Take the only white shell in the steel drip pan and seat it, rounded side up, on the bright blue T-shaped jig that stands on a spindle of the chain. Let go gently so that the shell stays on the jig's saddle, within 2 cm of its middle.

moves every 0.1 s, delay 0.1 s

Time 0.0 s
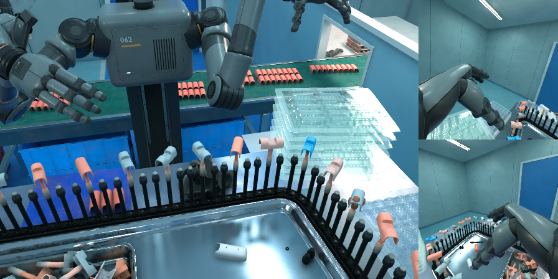C538 R442578383575566511543464417096t517487622i529606624m506607625r482607621e356622448 L563569458503554416410537521096t517513622i529394623m506393625r482393621e508622461

hold
Lm500502500
Lm500519499r501511501
Lm500544486r504542495
Li500501500m500554464r505562468
Lm500540458r503549450
Lm500517471r501522458
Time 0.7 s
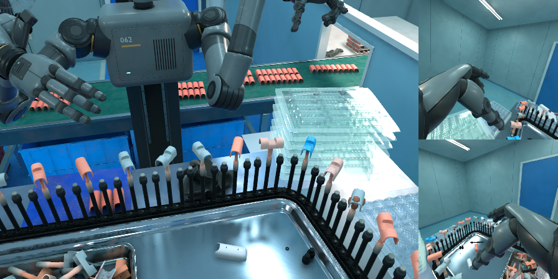C538 R442578383575566511543464417096t517487622i529606624m506607625r482607621e356622448 L563569458503554416410537521073t517513622i529395624m506452591r487457590e507622461

hold
Lm500501494r500501493
Lm500500495r500499495
Le492493497
Le479482493
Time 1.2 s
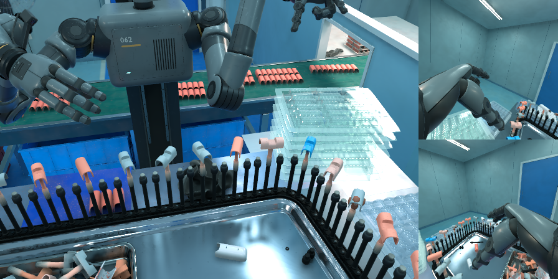C538 R442578383575566511543464417096t517487622i529606624m506607625r482607621e356622448 L563569458503554416410538521071t517513622i529395624m506456575r487460567e506621461

Le470475491
L499499500e469471493
Le468470495
Le469469498
Le471471500
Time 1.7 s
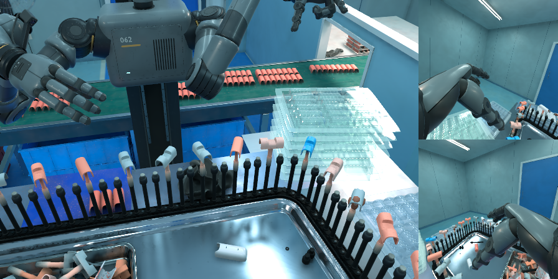C538 R442578383575566511543464417096t517487622i529606624m506607625r482607621e356622448 L563569458502554416410537521071t517513622i529395624m506456575r487460567e493609458

hold
hold
hold
L500501498t500497501i500502501
L497502487503503502500e501508500
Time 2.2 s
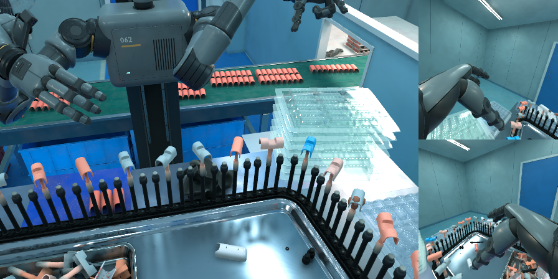C538 R442578383575566511543464417096t517487622i529606624m506607625r482607621e356622448 L563569457503554416410537521071t517513622i529395624m506456575r487460567e486601458

L493504473507505505500e509518501
L491507460511508507500e516524501
L489511451513510508500i500502501e518526502
L487514448514511508500t500499500e519525503
L486517448513511507500t500497501i500504501e517523504
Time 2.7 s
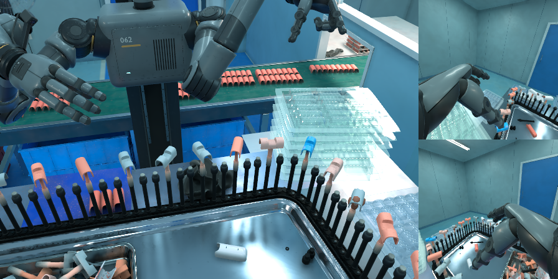C538 R442578383575566511543464417096t517487622i529606624m506607625r482607621e356622448 L558574439486568428410522538067t517510623i529398625m506456575r487460567e491611458

L485519449513512506500t500495501i500504501e511516503
L483521449513513506500t500488503i500510502m500500498r500500498e506508502
L483523451512513505500t500497500i500500499m500500501r500500501e505506502
L483525452511513504500t500498499i501496498m500500501r500500501e506506502
L482527453510514504500i501493497m500500501e512510503
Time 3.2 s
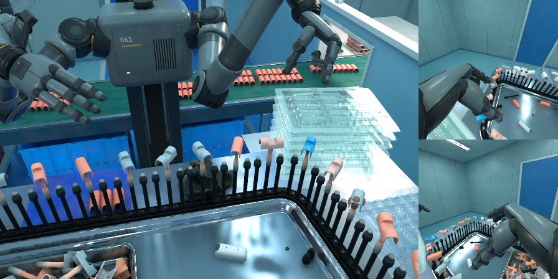C538 R442578383575566511543464417096t517487622i529606624m506607625r482607621e356622448 L548587410463581455422499562053t517502624i528409627m506456575r487460567e498619460

L481529454510514503500t499498499i500497497e517512504
L481532456510514502500t500498500i500500499e512506502
L481534457509515501500t500485501i499509501m500500497r500500498e505500500
L480535460508516500500t500496500i500503500m500500499r500501500
L479536462508517499500t500497500i500503499m500500501r500500501
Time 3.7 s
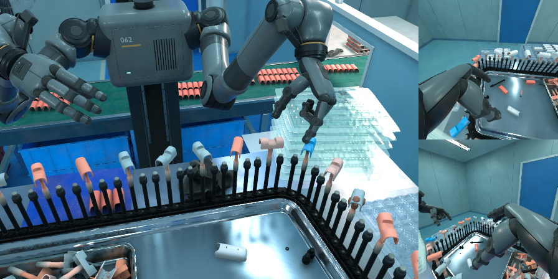C538 R442578383575566511543464417096t517487622i529606624m506607625r482607621e356622448 L537605388452586484442483580042t517492624i527411626m506456573r487460566e503621461

L479537466507517498500i500499499r500500501
L480539468506517497500t500498500i500502500m500500501
L481539472504517496500i500504500
L481540476503518495500
L481541481502518494500t500498500i500503500
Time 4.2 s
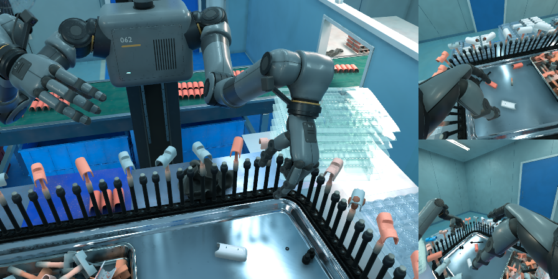C538 R442578383575566511543464417096t517487622i529606624m506607625r482607621e356622448 L526626373456589510469474591041t517492624i527414625m506456575r487460567e505618460

L483541484501518493500i500504500
L484543489500518492500
L485546492499517492500t500499500i500504500
L486547496498515493500t500499500i500504500
L488544499498511495500t500498500
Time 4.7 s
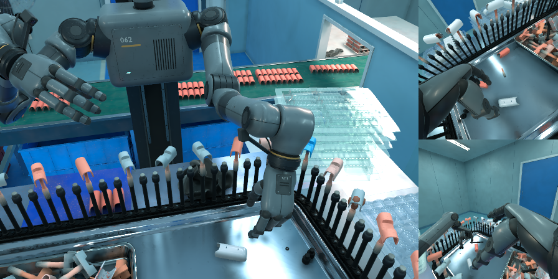C538 R442578383575566511543464417096t517487622i529606624m506607625r482607621e356622448 L519651368474594523496475597036t517490624i527420625m506456575r487460567e505622461

L491537501499507497500t500498500
L495528502499503498500t500497500
L498515502499501499500
L499505501t500496499i500506499m500500499r500500499
Lt500499500i500500499m500500499
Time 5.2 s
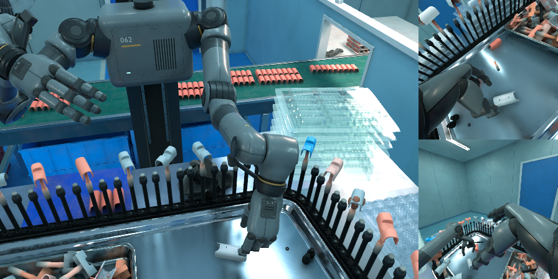C538 R442578383575566511543464417096t517487622i529606624m506607625r482607621e356622448 L516663369478595523502477597032t517487624i526421625m506456575r487460567e503628463

Li500498500m500499500
Lm500500501
Lr500500501
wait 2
Le495496498
L500499500e488492496
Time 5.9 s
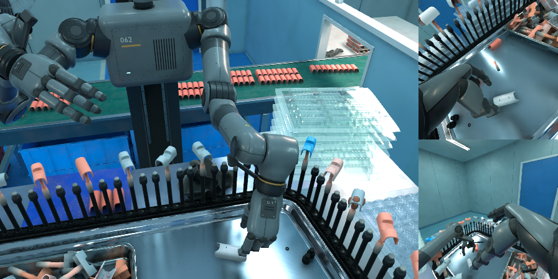C538 R442578383575566511543464417096t517487622i529606624m506607625r482607621e356622448 L516663369478595523501477597032t517487624i526421625m506456575r487460567e502627463

Le485489495
Le485488495
L499499500e486486495
Le488485495
L499499499e489485497
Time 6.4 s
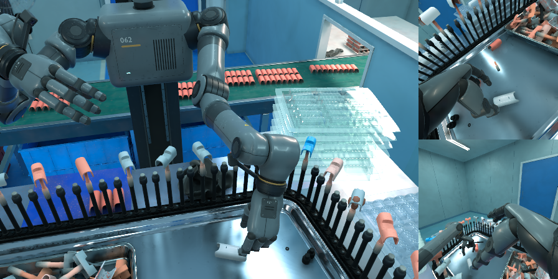C538 R442578383575566511543464417096t517487622i529606624m506607625r482607621e356622448 L516663369478595523501477597032t517487624i526421625m506456575r487460567e496622461

Le490485497
Le492485497
L499499500e492484497
Le494484497
L499499500499501500500e495485497
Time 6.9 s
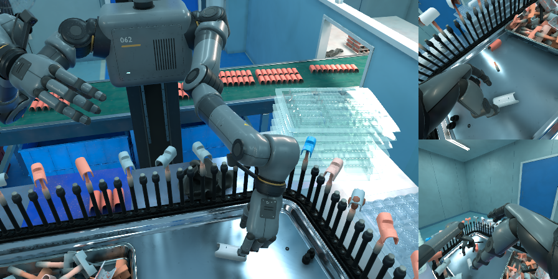C538 R442578383575566511543464417096t517487622i529606624m506607625r482607621e356622448 L516663369478595523501476597032t517487624i526421625m506456575r487460567e491612459

Le496484497
L500499500e498485497
L500498499e499484498
Le500482498
Le500484499
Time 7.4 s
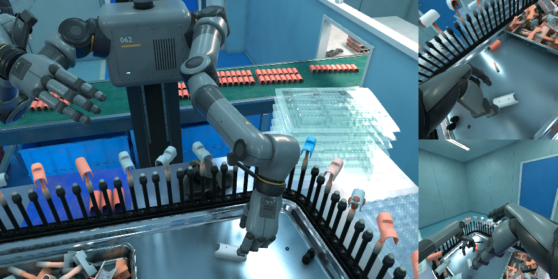C538 R442578383575566511543464417096t517487622i529606624m506607625r482607621e356622448 L516663369478595523502477597032t517487624i526421625m506456575r487460567e490605458

L500498500e501485499
Le502485499
Le501486499
L500499499e502488499
Le503484499
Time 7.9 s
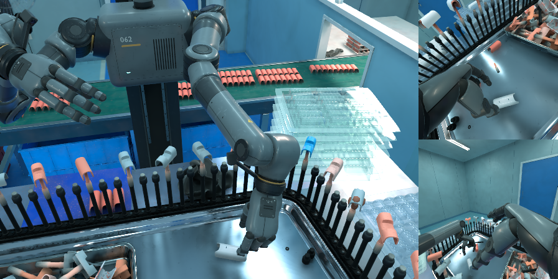C538 R442578383575566511543464417096t517487622i529606624m506607625r482607621e356621448 L516663369478595523502477597032t517487624i526421625m506456575r487460567e491598457

Re500501500 L500498499499500500500e503486500
Le503489500
hold
hold
hold
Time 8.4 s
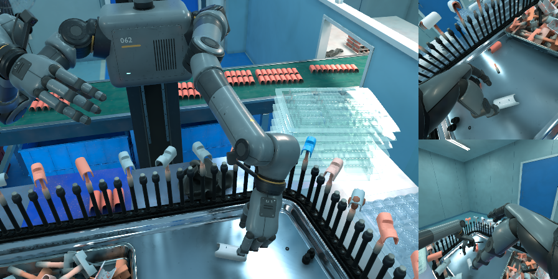C538 R442578383575566511543464417096t517487622i529606624m506607625r482607621e357622448 L516663369478595523502477597032t517487624i526421625m506456575r487460567e492593457

L495508505501499503500
L491517509501499505500e498497500
L492525509500499505500e500498500
Re499499501 L494527507500499504500t500498500i500502500e505503499
L497528504500500503500t500496500i500504500m500500499r500500499e507510499
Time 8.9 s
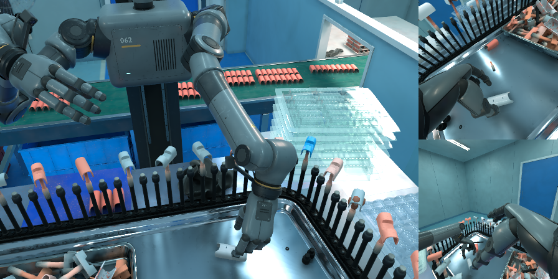C538 R442578383575566511543464417096t517487622i529606624m506607625r482607621e356622448 L513669371472593523502476597032t517487624i526421625m506456575r487460567e492592457

L499524501t500498500i500502500e508513498
L500518500t500498500i500502500
L500512500t500494499i499506499m500500498r500500498
L500506500t500499500i500502500m500500501r500500501
Li500499500m500500501r500500501
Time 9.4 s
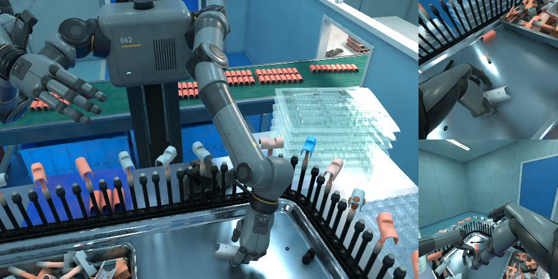C538 R442578383575566511543464417096t517487622i529606624m506607625r482607621e356622448 L512681373470592524503476597025t517482624i526426625m506456574r487460566e495597456

hold
Lt500497500i500503500
Lt500491500i499509500
Lt500487500i499511500
Lt500498500i500501500
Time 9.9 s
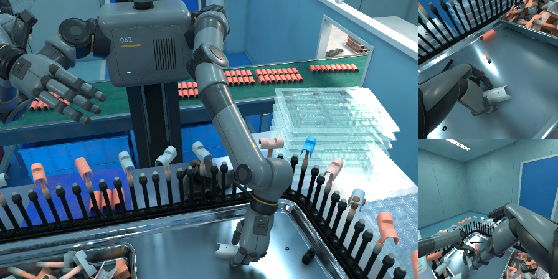C538 R442578383575566511543464417096t517487622i529606624m506607625r482607621e356622448 L512682373470592523503476597014t517475624i525433625m506456575r487460567e495598456

Lt500495499i499504499m500500498r500500499
Lt501493498i500508498m500500497r500500497
Lm500500497
Lt501492498m500500497r500500497
Lm500500497r500500497
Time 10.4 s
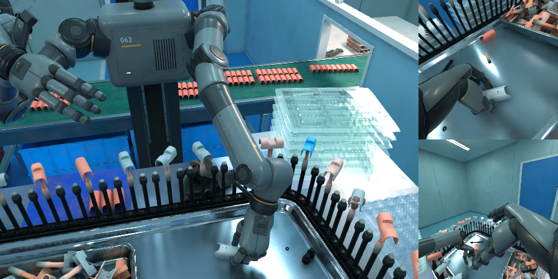C538 R442578383575566511543464417096t517487622i529606624m506607625r482607621e356622448 L512681373470592523503476597012t517473623i525434625m506456571r487460563e495598456

Li500508498m500500497r500500497
Lm500500497r500500497
hold
Lm500500497r500499497e497506500
L500501501501500500500e495510501
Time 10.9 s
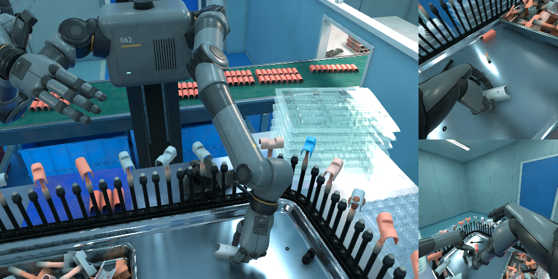C538 R442578383575566511543464417096t517487622i529606624m506607625r482607621e356621448 L512681373470592523502476597012t516473623i525434625m506456567r487459559e494599457

L499501501m500500497e493511502
Lm500499498r500499499e493512502
L500501501e493513502
L500502501e495513502
Le496514502
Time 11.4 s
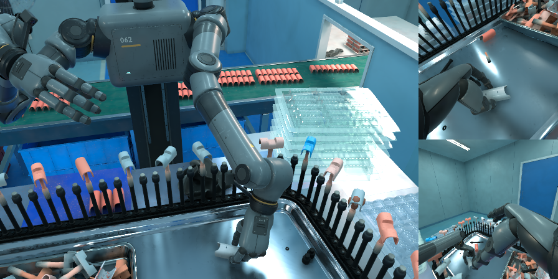C538 R442578383575566511543464417096t517487622i529606624m506607625r482607621e356622448 L512681373470592524502476597012t516473623i525434625m506455564r487458557e491605457

L500502501e496514503
Le496516503
Le498517503
L500503501e498517504
L500503501501500500500e500516504
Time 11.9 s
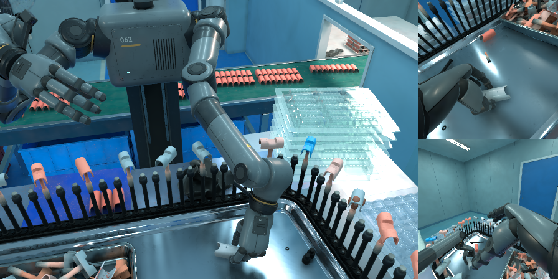C538 R442578383575566511543464417096t517487622i529606624m506607625r482607621e356622448 L512681372470593523502476597012t516473623i525434625m506455564r487458557e489611459

L501503502e502517504
Le502518505
Le503519505
R504501498 L502513503e504521506
R506502497 L504504498500500501500e499498500
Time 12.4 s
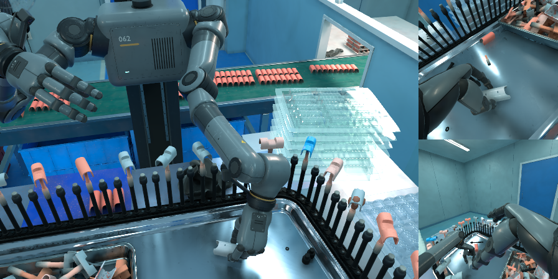C538 R440578384575565510543464417096t517487622i529606624m506607625r482607621e356621449 L511678372472594522502478597012t516473623i525434625m506455564r487458557e489619461

hold
L504505499501500501500e500497500
hold
hold
L501500500500500500500
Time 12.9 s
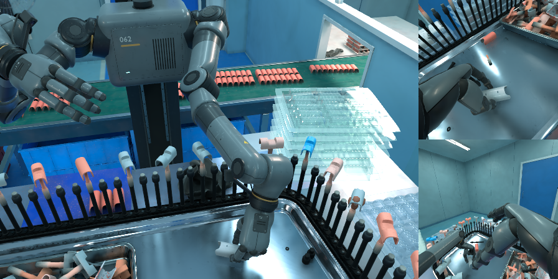C538 R442578384575566511544464418096t517487622i529606624m506607625r482607621e356622448 L513678371472593522502478597012t516473623i525434625m506455564r487458557e490618460

L499497500
R501500499 L500494499
R501500499 L500491499
L499495500
R498499501 L498499500
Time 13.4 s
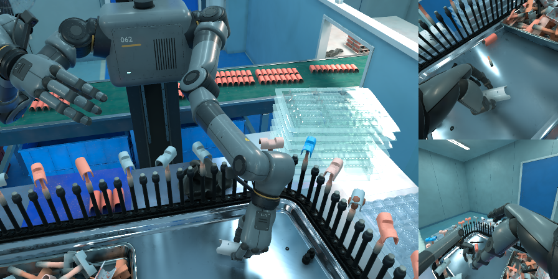C538 R442578383575566511543464417096t517487622i529606624m506607625r482607621e356621448 L513675371472593522502478597012t516473623i525434625m506455564r487458557e489617460

hold
L500500500
hold
R501497500 L500497500
R501492500e500492500 L501492501e500492500
